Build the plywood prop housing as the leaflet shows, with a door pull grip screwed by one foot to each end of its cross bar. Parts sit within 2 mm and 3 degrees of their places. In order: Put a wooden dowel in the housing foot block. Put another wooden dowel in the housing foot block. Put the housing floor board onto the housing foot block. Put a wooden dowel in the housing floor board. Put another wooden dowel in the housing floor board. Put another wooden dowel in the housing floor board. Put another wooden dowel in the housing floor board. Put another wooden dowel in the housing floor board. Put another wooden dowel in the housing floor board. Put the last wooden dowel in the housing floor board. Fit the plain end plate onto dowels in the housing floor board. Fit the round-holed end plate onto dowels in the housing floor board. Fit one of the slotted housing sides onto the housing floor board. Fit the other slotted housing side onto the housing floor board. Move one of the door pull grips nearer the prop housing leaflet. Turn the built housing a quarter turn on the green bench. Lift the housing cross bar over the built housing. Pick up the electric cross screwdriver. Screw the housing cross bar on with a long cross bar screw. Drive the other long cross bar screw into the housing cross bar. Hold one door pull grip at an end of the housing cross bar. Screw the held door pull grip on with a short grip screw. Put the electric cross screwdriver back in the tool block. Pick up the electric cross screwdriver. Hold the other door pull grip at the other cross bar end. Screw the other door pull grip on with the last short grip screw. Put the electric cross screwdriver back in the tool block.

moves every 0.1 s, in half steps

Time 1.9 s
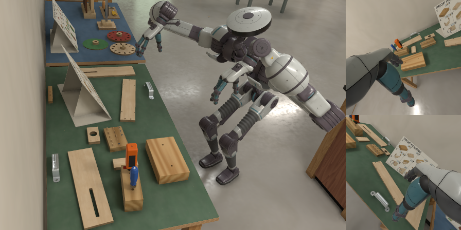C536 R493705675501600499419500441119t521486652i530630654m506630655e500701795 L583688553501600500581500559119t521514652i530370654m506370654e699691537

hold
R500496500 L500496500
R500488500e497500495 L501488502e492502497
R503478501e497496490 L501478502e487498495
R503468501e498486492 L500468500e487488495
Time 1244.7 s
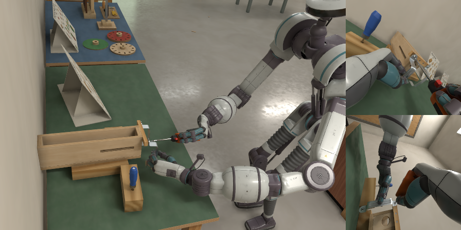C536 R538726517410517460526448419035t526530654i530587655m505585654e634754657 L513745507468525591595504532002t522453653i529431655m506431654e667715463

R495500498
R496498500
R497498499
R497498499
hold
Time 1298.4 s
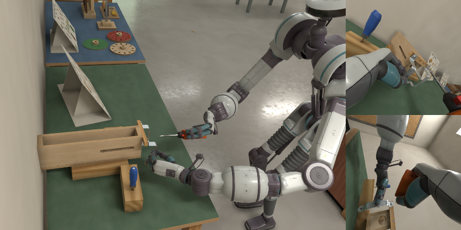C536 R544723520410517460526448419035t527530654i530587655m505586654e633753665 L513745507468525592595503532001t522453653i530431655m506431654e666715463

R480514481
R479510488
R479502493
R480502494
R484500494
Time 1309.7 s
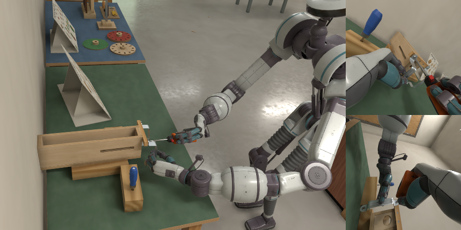C536 R534726515411521460525449418035t520531653i532585654m506588654e624749659 L512745508468522592595504532001t522453653i529431655m506431654e666717465

R471500494
L496506500
R471500496
hold
hold
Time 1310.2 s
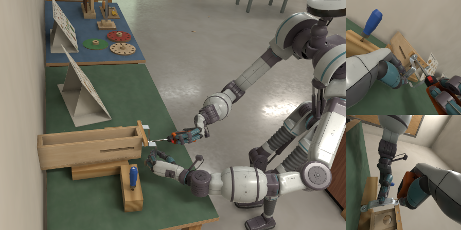C536 R534727515411521460525449418035t515531652i532584654m506590654e624749660 L512745508468522592595504532001t522453653i530431655m506431654e665718466

hold
R477498498 L497504499
R484496499
R488496499 L498502501
R496494500
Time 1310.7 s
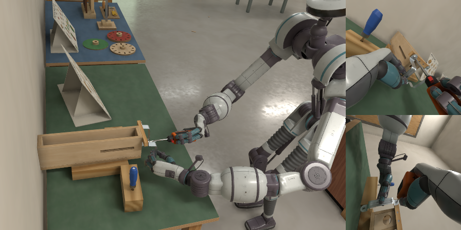C536 R534726515411521460525449418036t515531652i532584654m506590654e624749660 L512745507468522592595504532001t522453653i530432655m506431654e666717465

R498494501 L500500500
R498496501t507541486
hold
hold
Rt502542485m501487496
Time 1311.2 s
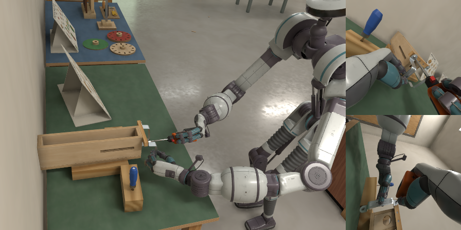C536 R534726516411520459526448418036t520530653i531585654m506588654e625749660 L512745507468522592595503532001t522453653i530431655m506431654e666717465

hold
hold
R500496500
hold
R503496501t502541485
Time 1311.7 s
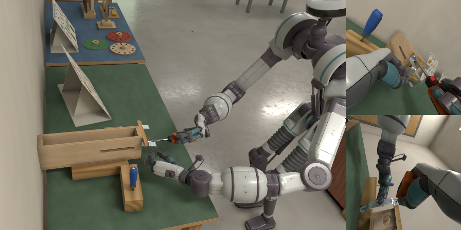C536 R534726516411520459525448418036t519530653i531585654m506588654e625749660 L512745507468522592595503532001t522453653i530432655m506431654e666717465

R508498503
R512498503
R518496505
R527494509
R534494519
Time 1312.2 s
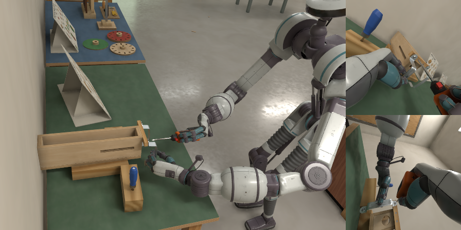C536 R539725517411520460525448418036t518531653i531585654m506589654e628751661 L512745507468522592595503532001t522453653i530432655m506431654e666717465

R541486534t502541486
R540476552
R530470572
R517472581
R502478570
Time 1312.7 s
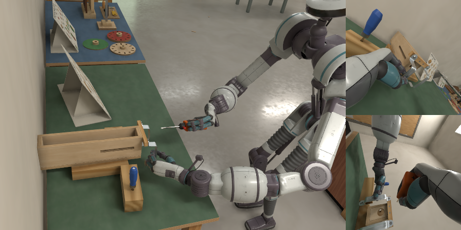C536 R547720533411520460525448418036t516531653i531584654m506589654e631750677 L512745508468522592595503532001t522453653i530431655m506431654e666717465

R496486546
R495494522
hold
hold
hold
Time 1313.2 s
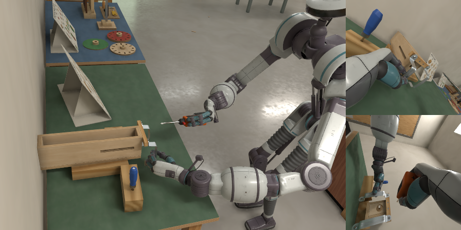C536 R546719538411520459525448419036t516531653i531584654m506589654e631749683 L512745507468522592595503532001t522453653i530431655m506431654e666717465

hold
hold
Rt502537487i498478493m500486496
Rt501534489i499480494m500487497
Rt501532490i499481494m500488497
Rt501531491i499482495
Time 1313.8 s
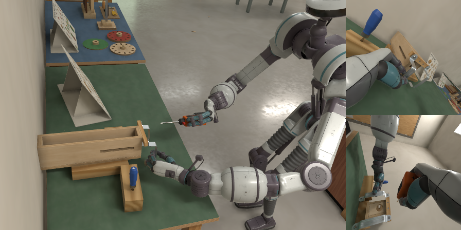C536 R546719538411520460525448419036t515531653i531584654m506590655e631749683 L512745507468522592595503532001t522453653i530432655m506431654e666717465

Rt501530491i499483495m501488497
Rt501529492m501489497
Rt501528492i499484495 Lt501482494i500511496m501507497
Lt500494498i500504499m500502499
Ri499485496 Lt500501500i500499500m500499500
Rt502527493
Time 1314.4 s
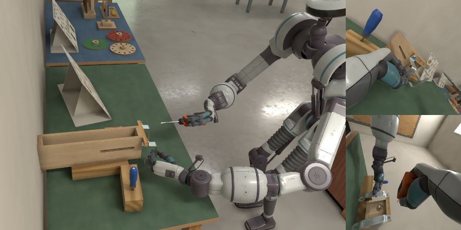C536 R546719538411520460525448419036t514530653i531584654m507590655e631749683 L512745507468522592595503532003t522454653i530431655m506431654e666717465

Li500499500m500499500
Lt500501500i500499500
Lt500502500i500497500m500497500
Lt500507500i500492500m500493500
Lt500509500i500492500m500492500
Lt500506500
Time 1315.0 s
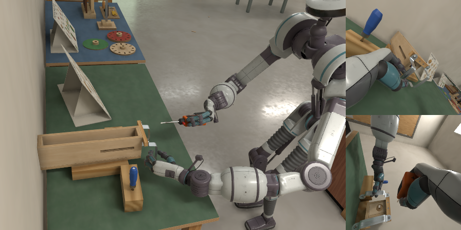C536 R546719538411520460525448419036t514530653i531584655m507590655e631749683 L512745508468522592595503532020t522463653i530422655m506423654e666717465

Lt500502500m500497500
hold
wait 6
L503498501
hold
L503498501
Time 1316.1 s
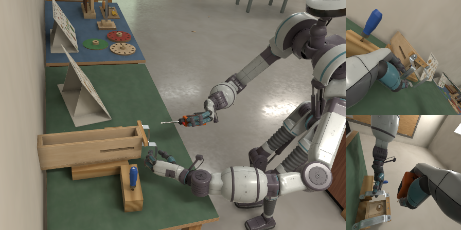C536 R546719538411520460525448419036t514530653i531584655m507590655e631749683 L512745508468522592595503532022t522463653i530421655m506421654e666717465

hold
hold
L501500497
L501500493
L504498489
L504498485
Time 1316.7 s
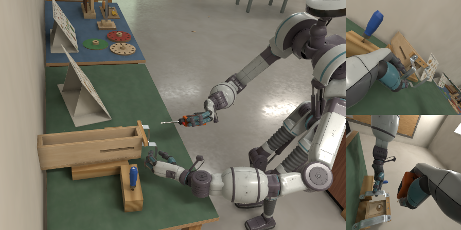C536 R546719538411520460525448419036t514530653i531584655m507590655e631749683 L513745506468522592595503532022t522463653i530421655m506421654e667717465

L507500481
Rt503527493m499489498 L507500477
L508500474
L509500473
L513500472
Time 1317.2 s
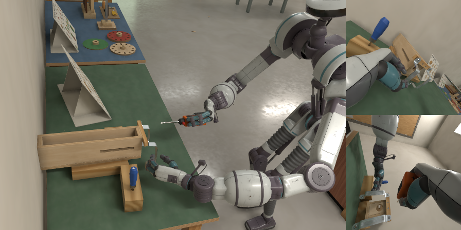C536 R546719538411520460525448419036t515530653i531584655m506590655e631749683 L514745501468522592595503532022t522463653i530421655m506421654e668717464

L515496471
L523492469
L531492472e531502490
L542488476
L546486480
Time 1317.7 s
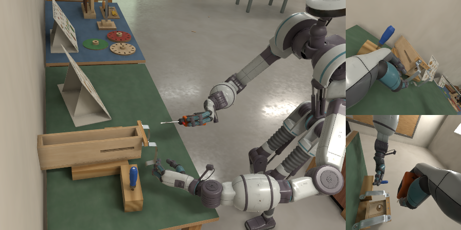C536 R546719538411520459525448419036t515530653i531584655m506590655e631749683 L522743493468523592595503532022t522463653i530421655m506421654e675716461

L546486485
L540490492
L523494498
hold
L501500502
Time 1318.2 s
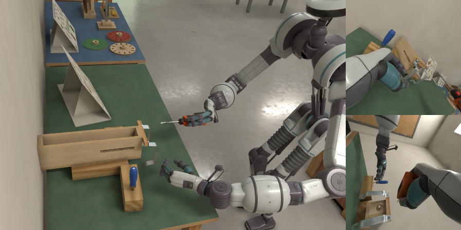C536 R546719538411520460525448419036t515530653i531584655m506590655e631749683 L529741491468523592595503532022t522463653i530421655m506421654e683715457

hold
L502498499
L509484496505506497500
L519468493512512492500
L526454490516518488500
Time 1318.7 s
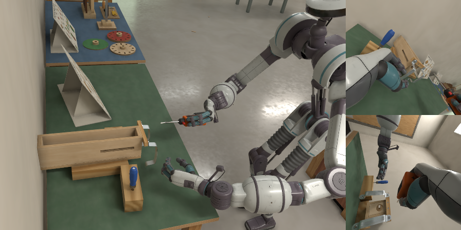C536 R546719538411520460525448419036t515530653i531584655m506590655e631749683 L532736491474518595596498527022t522463653i530421655m506421654e683713456

L532448489518524482500
L530452492519526480500e482474486
L523464498517528476500e472478493
L515482504511528472500
L506486504506528471500
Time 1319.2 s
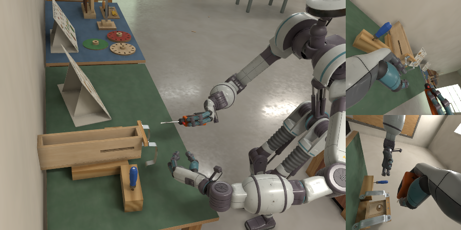C536 R546719538411520460525448418036t515530653i531584655m506590655e631749683 L539727490498507600597476503022t522463653i530421655m506421654e679706452

L500494504503526470500
L496498506500526469500
L495500507495524467500
L494498510491520467500
L494498510488518466500
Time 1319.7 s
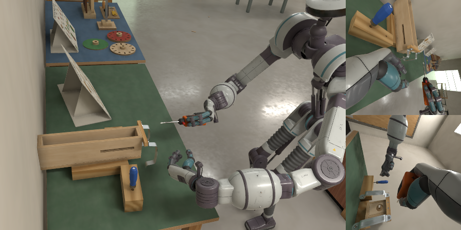C536 R546719538411520460525448418036t515530653i531584655m506590655e631749683 L539727492520506598585449486022t522463653i530421655m506421654e664698453

L494500514485516465500
L493502519484514466500
L493506523484512466500
L492514530482510467500
L492524539481508465500e456472515
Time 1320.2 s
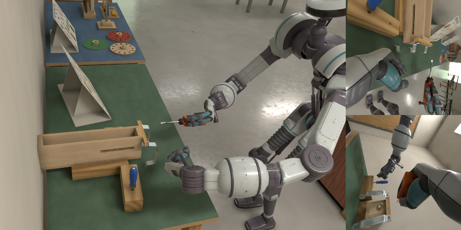C536 R546719538411520460525448418036t515530653i531584655m506590655e631749683 L538728496532510594565425486022t522463653i530421655m506421654e651691456

L492532544481504465500
L491542551481502465500
L491552555479502466500
L491556560480500467500
L490552554482500471500
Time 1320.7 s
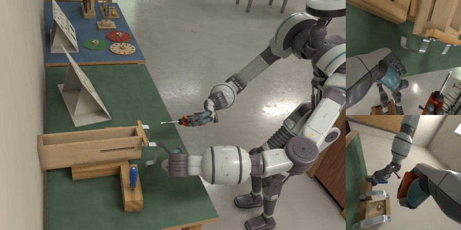C536 R546719538411520460525448418036t515530653i531584655m506590655e631749683 L536740509538514592538408499022t522463653i530421655m506421654e640688462

L491546546486498476500
L493534532490498485500
L498520519494500492500
L500510509496500495500
L500504504
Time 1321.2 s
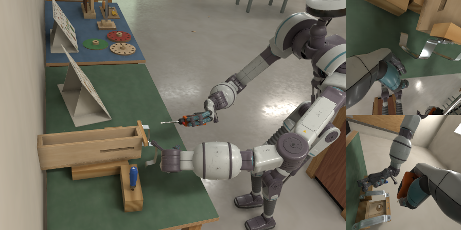C536 R546719538411520460525448419036t515530653i531584655m506590655e631749683 L535748517539516591525403507022t522463653i530421655m506421654e634689468

hold
hold
hold
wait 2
L512488483500494500500
L524472462500488500500e545482454
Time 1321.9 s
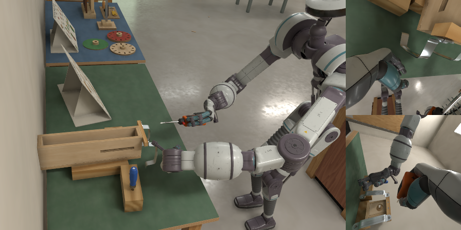C536 R546719538411520460525448419036t515530653i531584655m506590655e631749683 L536747515537516592524403507022t522463653i530421655m506421654e635689467

L539456437500482500500
L546448425500480500500
L551446418500480500500
L551444418500480500500
L551442418502480499500e584464444
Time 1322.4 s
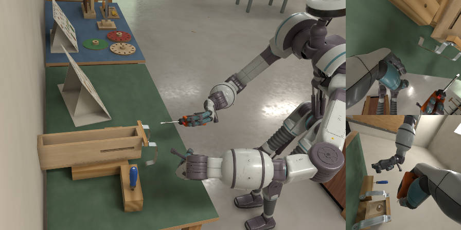C536 R546719538411520459525448419036t515530653i531584655m506590655e631749683 L546735498522517596523403512022t522463653i530421655m506421654e655682450

L551442416502482499500e579460451
L551444416500484500500e577462456
L551446416500484500500e575464462
L551444416502482499500
L551442416503480501500
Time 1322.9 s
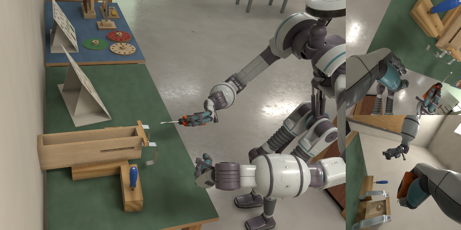C536 R546718538411520459525448419036t515530653i531584655m506590655e630749683 L559719474503517599520403516022t522463653i530421655m506421654e676672439

L552450419500480500500
L549452426500480500500
L537462442500484500500
L526474461502488499500
L513488481502494499500
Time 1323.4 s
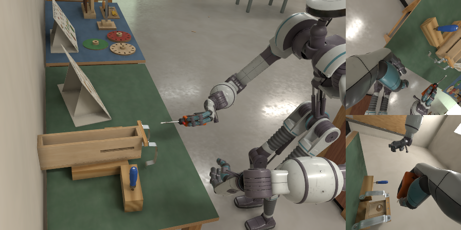C536 R546719538411520459525448419036t515530653i531584655m506590655e631749683 L568709460489517598518403518022t522463653i530421655m506421654e692665434

L505496491
L500500500500500500500
L498500501
R498496501
R493484503497504493500
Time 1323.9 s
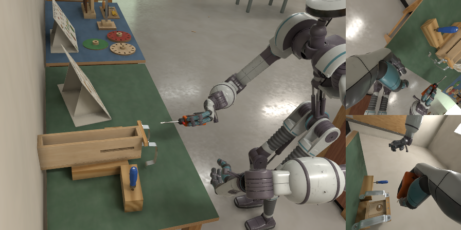C536 R546718538411520460525448419036t515530653i531584655m506590655e630749683 L568709459488516598518403518022t522463653i530421655m506421654e693665434

R485468505494510487500
R475448508489516481500
R468436511486520476500
R460428515485524474500
R455426517485524474500
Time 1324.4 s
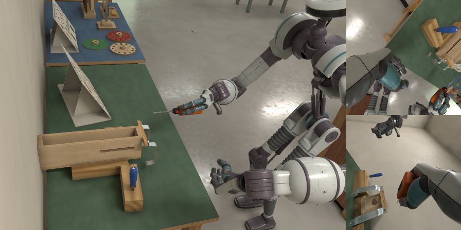C536 R537705541410534471501436423036t515530653i531584655m506590655e629750673 L568709459488516598518403518022t522463653i530421655m506421654e693665434

R451426517483524473500
R447428519483524473500e463484438
R445432520484524472500e440466458
R442432523485524474500e421452474
R444440522483524475500e418446482
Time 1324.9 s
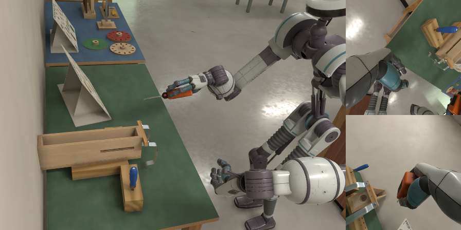C536 R523688547416552483470430436036t515530653i531584655m506590655e617744660 L568709459488516598518403518022t522463653i530421655m506421654e693665434

R445444520483524475500e418440486
R447450519484524472500e427440482
R451460519484524472500e438446477
R457470516485524474500e446452479
R462478514486522476500t501527493i499486496m501489497e453454485
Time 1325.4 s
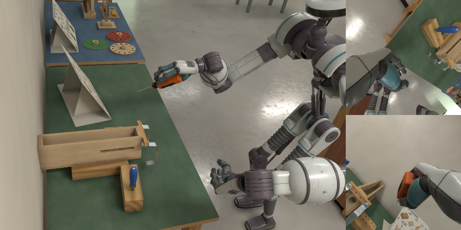C536 R512680551427567490444432453036t515530653i531584655m506590655e599730655 L568709459488516598518403518022t522463653i530421655m506421654e693665434

R474482510489516481500e463462491
R484488508492512488500e476472496
R494496505497506493500e488486497
R498496501e495494498
hold
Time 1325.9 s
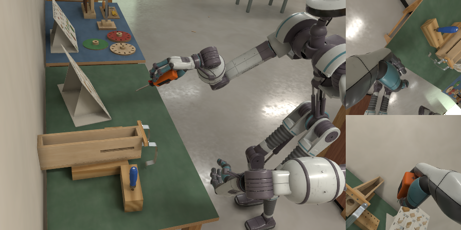C536 R508678553434574492433436463036t514530653i531584655m506590655e594724654 L568709459488516598518403518022t522463653i530421655m506421654e693665434

hold
hold
hold
B501500504
B504501516
B508503534
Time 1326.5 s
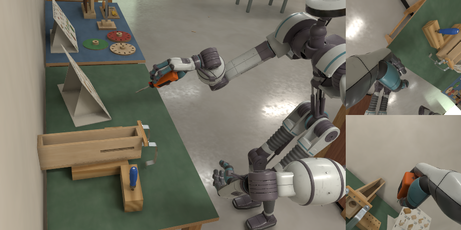C536 R508678550434574490434436461036t514530653i531584655m506590655e592724652 L570709457487517598517403519022t522463653i530421655m506421654e695665433

Rt503527493m500489497 B512505550
B515506562
R502498495 B517506568
B517506569
B516505564
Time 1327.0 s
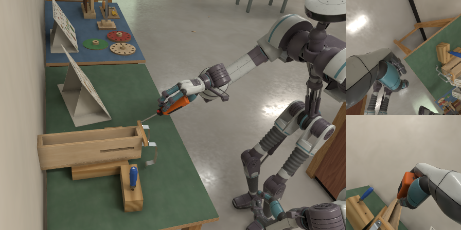C536 R520678497438574475445436447036t514530653i531584655m506590655e579724621 L603709422464516592512403522022t522463653i530421655m506421654e726665430

B513505554
B510503540
B505502522
hold
hold
